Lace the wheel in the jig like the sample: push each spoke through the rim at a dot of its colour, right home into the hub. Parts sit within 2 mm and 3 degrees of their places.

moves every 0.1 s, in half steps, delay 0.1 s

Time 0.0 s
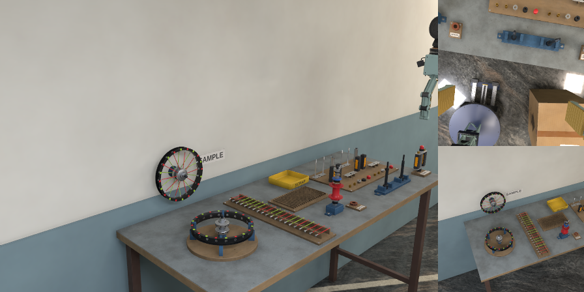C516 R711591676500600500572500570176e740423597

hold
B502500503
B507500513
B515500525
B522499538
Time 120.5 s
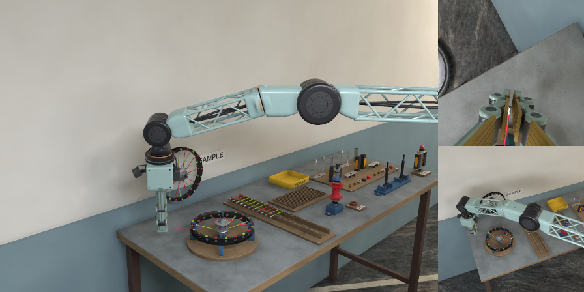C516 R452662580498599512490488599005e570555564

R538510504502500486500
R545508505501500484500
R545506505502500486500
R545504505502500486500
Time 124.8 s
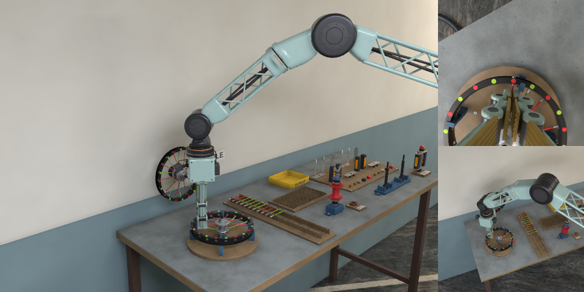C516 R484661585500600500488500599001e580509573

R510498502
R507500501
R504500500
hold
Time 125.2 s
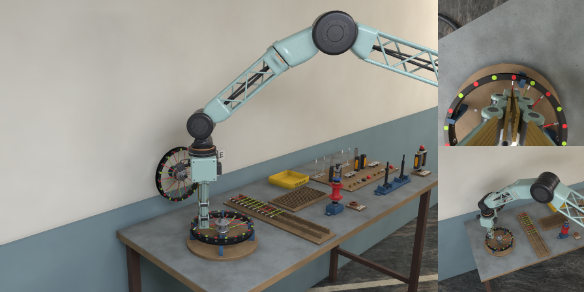C516 R485661585500600500488500599001e581508573

hold
R500500500500500500500
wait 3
R500500500500500500510
R500500500500500500503
hold
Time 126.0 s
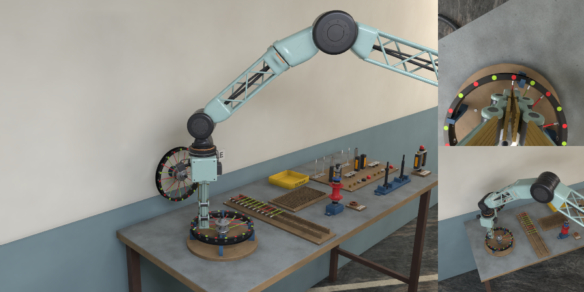C516 R485661585500600500488500599004e581507573

R500496500
R500494500
hold
hold
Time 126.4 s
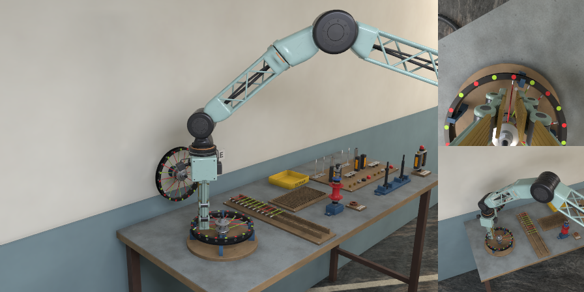C516 R486660585500600500488500599016e581507573

hold
hold
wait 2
R499478498
R498456505
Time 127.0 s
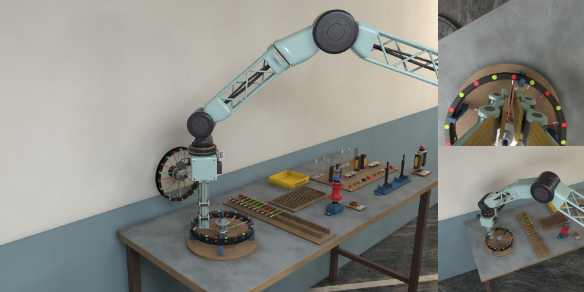C516 R486660585500600500488500599008e581507573

R497450539503498496500
R501462575504494494505
R526476592506484486500
R562478592511476481500
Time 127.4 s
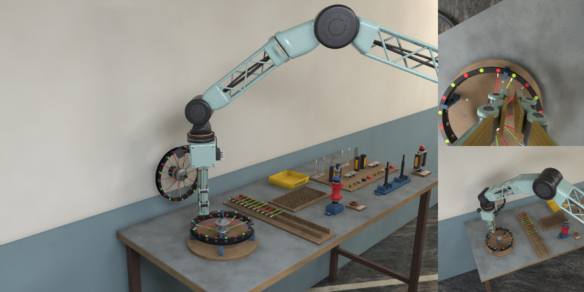C516 R486651595503600502484498599013e583504577

R594488579514472478500
R618498570516468474500
R630512557517466470497
R630528544516468468500
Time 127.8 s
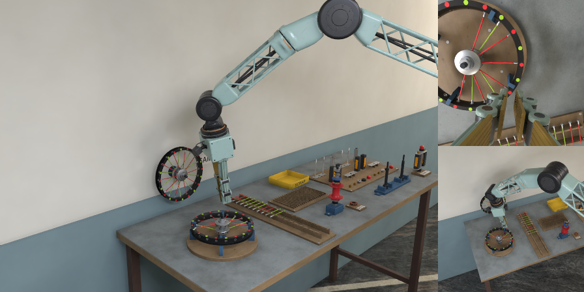C516 R507649612516598513462494592013e586497583

R619546534516468468500
R606558522514468469500
R586564512512470470500
R567560505511474472500
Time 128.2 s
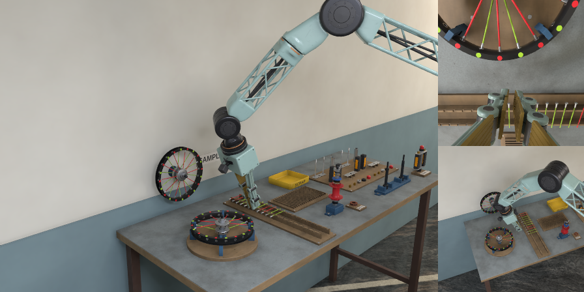C516 R531659618530592527441496580010e587495582

R546548502508484480500
R531536500504492489500
R515518499
hold
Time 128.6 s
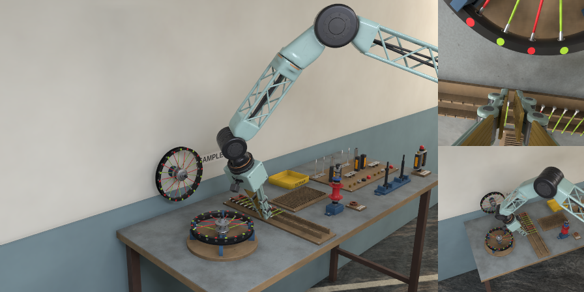C516 R540668619537587534432500573010e583503579

hold
hold
R503512501
R505522502
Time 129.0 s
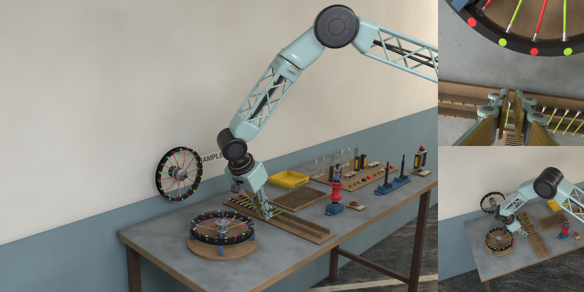C516 R540668619537587534432500573010e583504578

R507524505
R505516506
R505510506
R507506505
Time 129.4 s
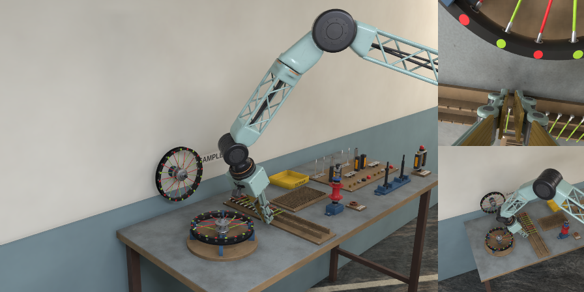C516 R541673620537587534432500573010e582506579

hold
R504498503
hold
R501500502
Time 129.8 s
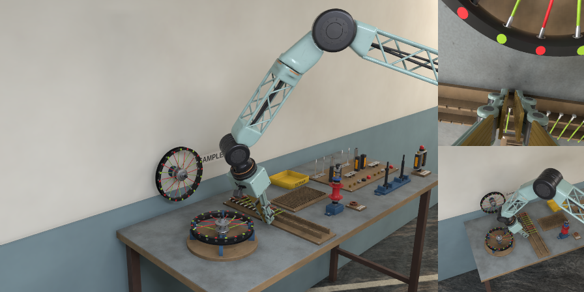C516 R542673620537587534432500573010e582506580

R500500500500500500490
hold
R500500500
hold
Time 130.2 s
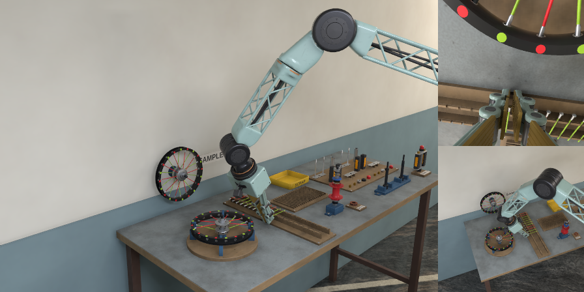C516 R542673620537587534432500573005e582506580

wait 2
R495498494
R488492488
R479476479502502499500
R471464476501508502500
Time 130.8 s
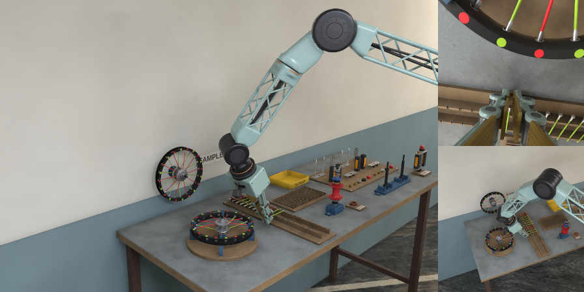C516 R541673619537587534432500573005e582506579

R462462490503524510500
R455468508506546517500
R450474524507568523500
R447476532507582528500
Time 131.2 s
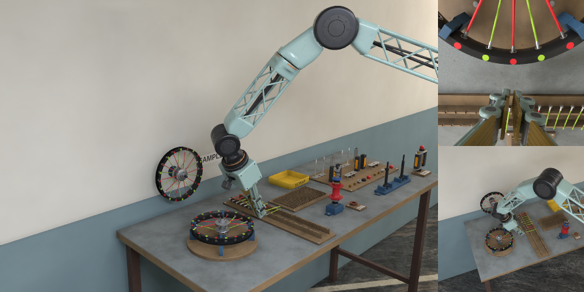C516 R533665617537588530447493585005e583505579

R445480542506586530500
R442482546505588529500
R440486547504590527500
R440488547502590523500
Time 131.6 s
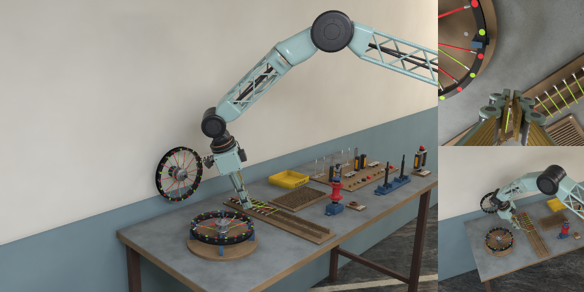C516 R521660625533594513510483598005e584508592

R442490546500590522500
R443492543497590521500
R445494538494588520500
R447496532493586517500
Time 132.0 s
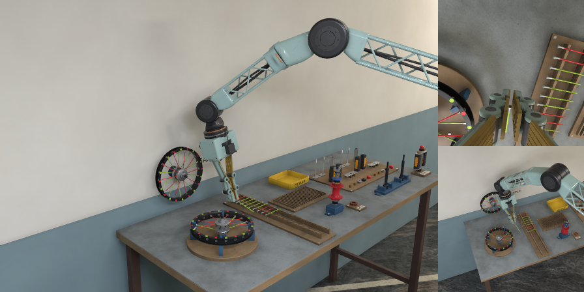C516 R509657634522598495571488570005e586513605

R451496522491578513500
R455496513490566511500
R466498503494542510500
R476500496496520506500
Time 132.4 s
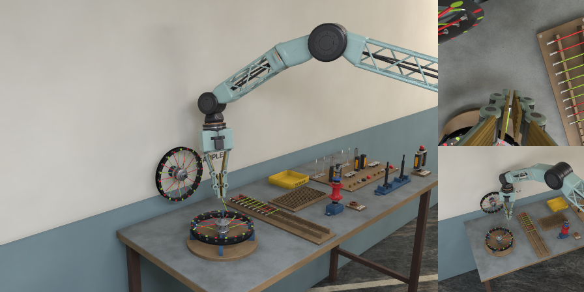C516 R498656639507598482598497520005e588516614

R488500494499508503500
R496500497
hold
hold
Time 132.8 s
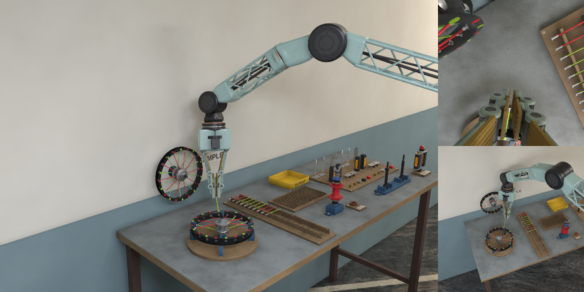C516 R495656638502598480599500511005e589516615

R499502498
R500502496498500501500
R500504491
R503506488496500500500
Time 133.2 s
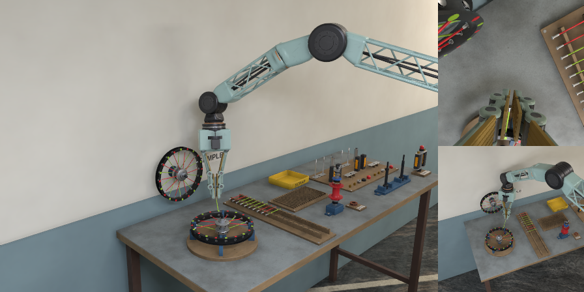C516 R495656637502598479599500511005e589516615

R503512479495500498500
R504516471493500499500
R503518465491500500500
R506518462488500499500
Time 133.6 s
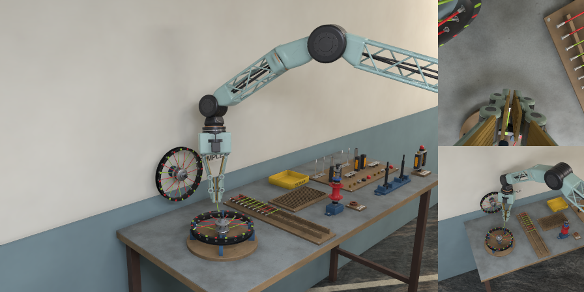C516 R496659632503597475599500511005e588517614

R505516460488500499500
R505514460490500498500
R505510464490500498500
R503510470491500500500
